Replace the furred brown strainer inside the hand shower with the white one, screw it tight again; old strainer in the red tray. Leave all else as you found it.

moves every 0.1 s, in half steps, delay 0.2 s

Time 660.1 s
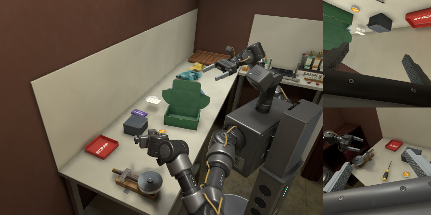C532 R565619520412529464463505593110e646617600 L491666452481550585402498479110e538664349

hold
R500498500 L500498500
R500490500e500490500 L500490500e500490500
R500480500e500478500 L500480500e500478500
R502468500e500468500 L500468500e500468500
R502460500e500460500 L502460500e500460500
R502450500e500454498 L502450500e498454500
R500442500e502448498 L500442500e496448501
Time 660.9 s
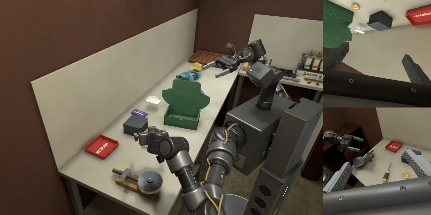C532 R565614520412529464463505593110e646614600 L491661452481550585402498479110e538661349

R500446500e502450498 L500446500e498450500
R500452500e500454500 L500452500e500454500
R500456500e500456500 L500456502e500456500
R500460500e500458500 L500458502e500458500
R500458500e500458500 L500456500e500458500
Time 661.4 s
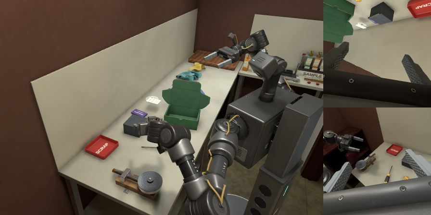C532 R565601520412529464463505593110e647602600 L491648452481550585402498479110e537649349

R500456502e500458500 L502456500e500458500
R500456500e500456500 L500458500e500458500
R500458500e500458502 L500460500e502458500
R500456500e500456500 L500456500e500456500
R500456500e500456500 L500454500e500456500
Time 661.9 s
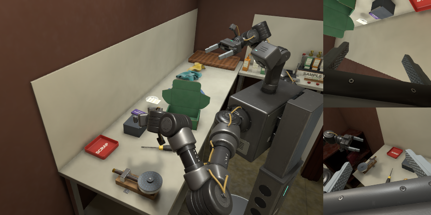C532 R565591520412529464463505593110e647591600 L491638452481550585402498479110e537638349

R502458500e500456500 L502456500e500456500
R502458500e500458500 L502458500e500456500
R500456502e500458500 L500458500e500458500
R500456500e500458500 L500456500e500456500
R500460500e500460500 L500460500e500460500
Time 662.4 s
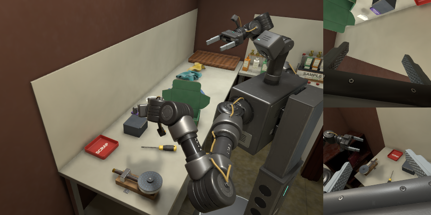C532 R565580520412529464463505593110e647580600 L491627452481550585402498479110e537627349

R500460500e500460500 L500460500e500460500
R500460500e500460500 L500460500e500460500
R500460500e500460500 L500460500e500460500
R500460500e500460500 L500460502e500460500
R500460500e500460500 L500460502e500460500
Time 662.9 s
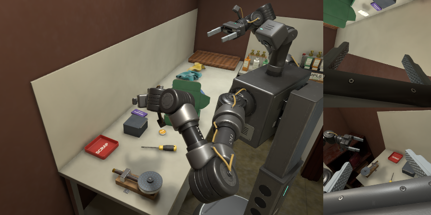C532 R565570520412529464463505593110e647570600 L491617452481550585402498479110e537617349

R500462500e500460502 L502460500e500460500
R502464500e498460502 L502464500e502462500
R502470502e497464505 L500470500e504464499
R502480500e498476502 L500480500e504474499
R500492500
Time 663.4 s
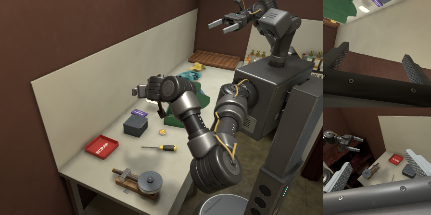C532 R565561520412529464463505593110e647560600 L491608452481550585402498479110e537607349

hold
hold
R500498500
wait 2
B500500502
B501500509
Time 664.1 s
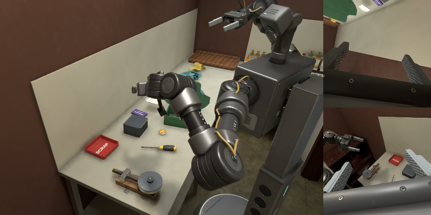C532 R565559520412529464463505593110e646557600 L491606452481550585402498479110e538604349

B501500519
B502500530
B503500540
L499500496 B504500549
R498500498 B504500557
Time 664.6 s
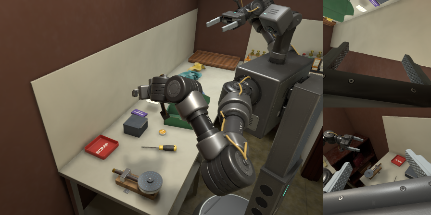C532 R562559517414529458458505590110e640557601 L492606444476550583404498473110e543604345

B504500564
L502498498 B504500571
B505500577
R502498498 B506500582
L502500500 B506501585
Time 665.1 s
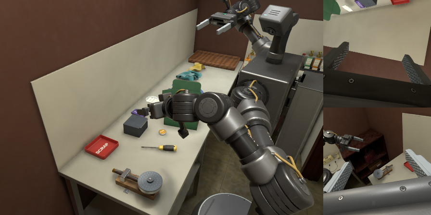C532 R551559502425529440439505579110e610557601 L498606415458550576412498453110e569604331

B506501585
B506501586
B506501586
B505501582
B505501580
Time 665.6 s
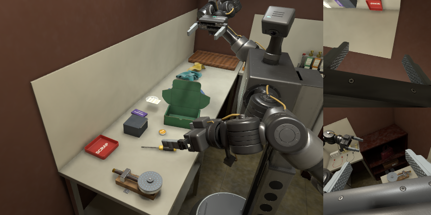C532 R542559478446529421418505557110e569557591 L518606379438550560430498429110e610604320

B505500574
B505500568
B504500561
L498500502 B504500553
B503500545
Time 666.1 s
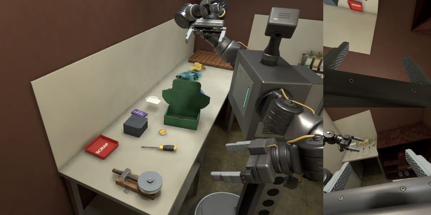C532 R540559455469529409406505533110e535557570 L543606353424550542451498413110e649604322

R500500502 B503500535
B501500525
R499500504 L498498502 B501500514
L496498503
hold
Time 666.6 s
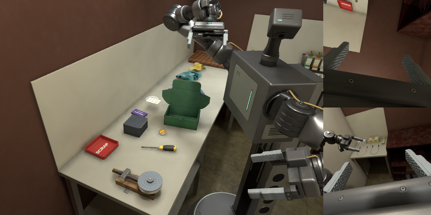C532 R541559444481529406402505521110e520557556 L558606344419550531463498407110e669604327

hold
hold
hold
R488516502504506497460 L482492501502498500460
R471538506507514493460 L458484506506496497460
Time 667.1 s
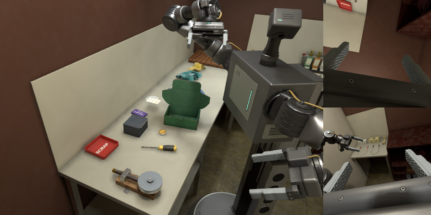C532 R541559444482529406402505520110e519557555 L558606344419550531464498407110e670604327

R450562507510522488460 L428478516509494492460
R435578510512528486460 L407478526510490490460
R429590511513532483463 L396484540514488489473
R428596516515534483500e502496498 L396490552516486489500
R432598517515534483500e506488497 L402498563518484486500
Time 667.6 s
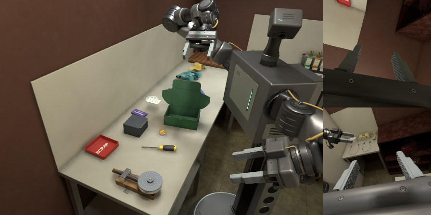C532 R532572445470537412407510536070e518558555 L543602347420552530469506405056e656599318

R435598520515534483500e509482496 L410502572518484486500
R437600522515534481500e503488483 L416510581520484486500e304512488
R437602522515534481500e502486477 L420518584520484486500e324498507
R439604524515534483500e494496467 L423522590520484486500e349478520
R444606527517534483500e493496463 L430526593519484484500e369462529
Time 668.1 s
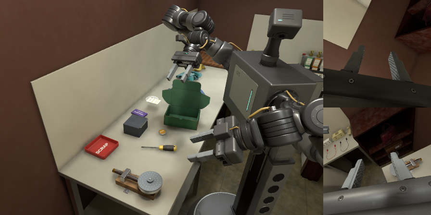C532 R515596449454553429424518562055e519557553 L520603364422556529483524405050e612599308

R449610530517534483500e492502459 L437530595519482484500e385454536
R449610532515534483500e486512456 L441532597519482484500e396450544
R456614535515534483500e485518454 L443536598520484486500e403446549
R460612536515534483500e485518454 L445536598520484486500e408444554
R467612539515532483500e482528457 L449540597520484486500e414444561
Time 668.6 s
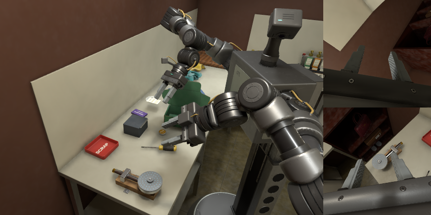C532 R501623456446569452448518583055e517558544 L503610387426562528500541409050e579590316

R475612541513530483500e478540459 L454540600520484486500e415444569
R484614546514530485500e482534459 L458544601520484486500e412460575
R489614549512528486500e484536460 L460548603518484486500e410482582
R495612552512526488500 L467552604518486486500
R506612552512524486500 L473552603518486486500
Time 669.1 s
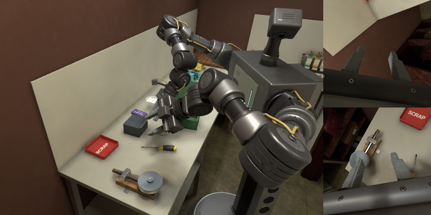C532 R494652466447581475474512596055e512565534 L491620411430566528518554418050e557577331

R514610554510522488500 L481554605518486486500
R519606556508520490500 L487556602516486489500
R525604558508518490500e483570487 L496560600516488489500
R531604559508518490500 L507564600516488489500
R535596557507516493500 L515564593513490492500
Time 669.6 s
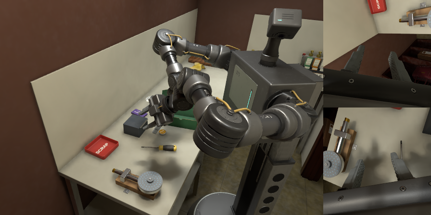C532 R496679479452587492494506600055e507581528 L485633436434569529534562430050e536580353

R536590552507514493500 L520562586511492492500e460522589
R533570545505510495500 L521550567509494494500e475502572
R525550534503506495500 L519534547506496497500e486488556
R515524517 L513516524e494488532
hold
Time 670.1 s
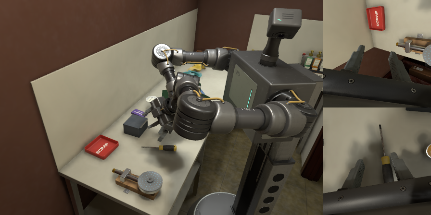C532 R504700492457590502506501600055e504598527 L488648457437571531544566439050e525585375

hold
hold
hold
hold
R500518502500502500500
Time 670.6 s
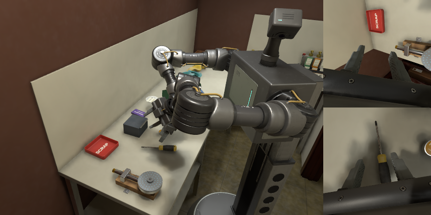C532 R505702493458591503506500600055e504601528 L489649459436571532544566439050e524584379

R501540504
R503564506500504500500
R501572508
R503570507500504500500
R503558506
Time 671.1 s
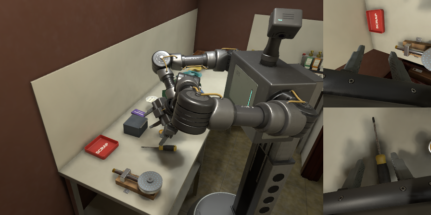C532 R505711494458591503508500600055e504607528 L489649459437571532544566439050e524584379

R502546502 L502500500
R500536502e509546517
R500520500e507534517
Re504518511
hold
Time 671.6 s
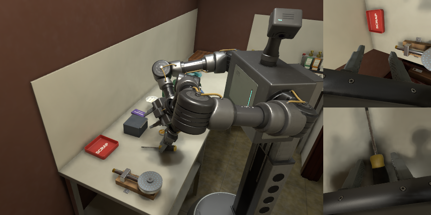C532 R506724495458591504510500600055e505621530 L490649459437571532544566439050e524584379

R502500500500500500460
R502500500500500500460
R500500500500500500460
R500500502500500500460
R500500500500500500463
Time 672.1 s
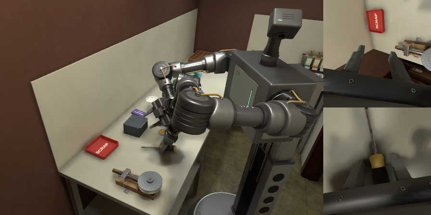C532 R506724495458591504510500600044e505623532 L490649459437571532544566439050e524584379

hold
hold
R500500500
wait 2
R500480500
R498456500
R490432500498504498500
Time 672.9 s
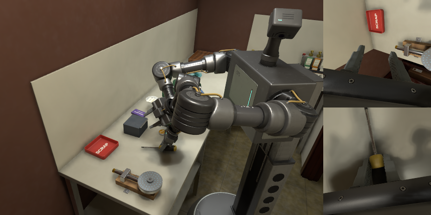C532 R506724495458591504510500600026e505623532 L490649459437571532544566439050e524584379

R480422500495506493500
R459418498487512486500
R442420497482516479500
R431422493479520475500
R431424489477520474500e511444569
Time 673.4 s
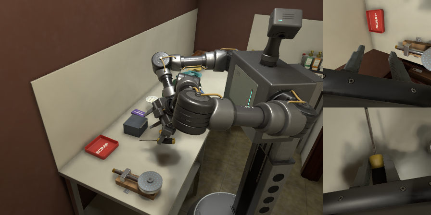C532 R502709495462593502514503599026e504610538 L490649459437571532544567439050e524584379

R436428475477522474500e510456545
R441432466477522474500e507466527
R449436455476522472500e503478507
R452438448475522474500e500480492
R458444441477522474500
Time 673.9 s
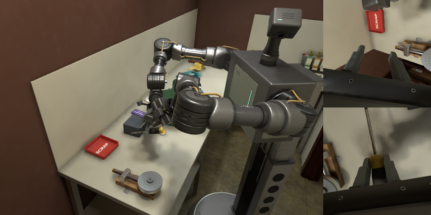C532 R486691491483598489533516593026e506597553 L490650459437571532544566439050e524584379

R460444436477522474500
R465446433477520474500
R469450431477520476500
R477462443482516481500
R484474458487512486500
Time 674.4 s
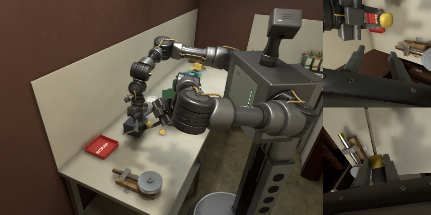C532 R475676476502596471554523581026e505594547 L489649459437571532544566439050e524584379

R492486479495506493500
R499494492
hold
hold
hold
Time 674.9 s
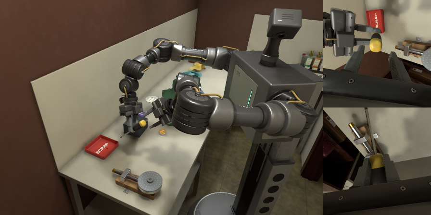C532 R472671467510592462563524574026e504595541 L489649459437571532544566439050e524584379

L489512506
L476526511502498500500
L465540517
L461544520
L461546520
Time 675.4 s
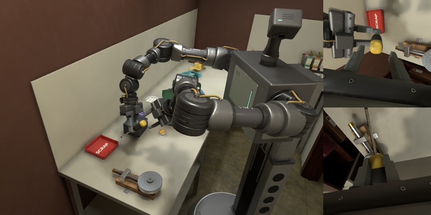C532 R472670467509592462563524574026e504595541 L487652460437571532544566440050e523586379

L463542519
L468536516500500500500
L474528513
L485518509
hold
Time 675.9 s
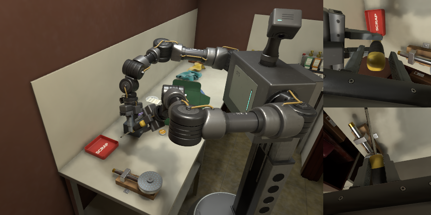C532 R472671467509592462563524574026e504595541 L478662464437571531545566440050e521597382

hold
L502498500500500500460
L500498500500500500460
L500498500500500500460
L500498500500500500465
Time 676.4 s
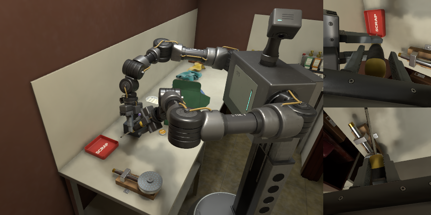C532 R472671467509592462563524574026e504595541 L476664465437571531545566440050e521600383

hold
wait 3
R498498502500500500524
hold
hold
hold
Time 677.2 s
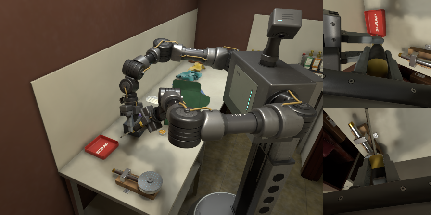C532 R472671467509592462563524574027e504595541 L476664466437571532545567440029e521600383

R502500500
hold
R500492502
R498478509
R499458514497488507500
R501442516493468520500
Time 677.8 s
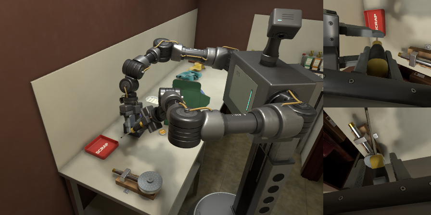C532 R472670467510592462563524574050e504594541 L476664465437571531545566440029e521600383

R510454500491444538500 L503496495491510504500
R523492473489424559500 L506492487475528507500
R532540455489412569500e503510526 L511486473453550509500e506448491
R530572454493408569500 L515480459437570510500e512430486
R524592465500408563500 L514468446429584511500e517418483
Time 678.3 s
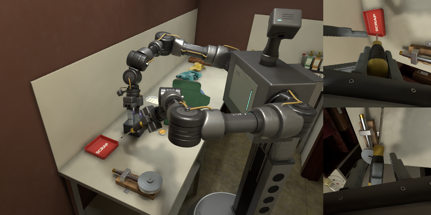C532 R473661468501591459529539587050e506588548 L476664465438572531539563432029e521598382

R528620476509404561500 L511456437428590509500e522414478
R531636490517402560500 L502440433436590508500
R532638496522400563500 L498440425440590507500
R500498498498498502500 L502498498500500500500
L504500497
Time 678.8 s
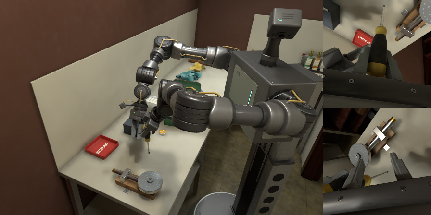C532 R475675457488585449446538575052e505594547 L485664454458587525475515404029e524583380

R497498496498498509503
hold
hold
R486494511500500502496
R473488521
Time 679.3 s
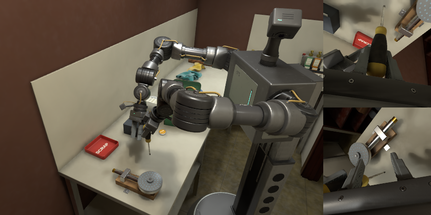C532 R475675457488585448446538575054e505595548 L485664454458587525475515404029e524583380

R463482531502504498500
R465480531504506491500 L500498502500500502500
R478476522507514482500 L502498502501502506500
R492476510510520476500 L504494499500504512500
R504476501513524471500 L506494497500506522500
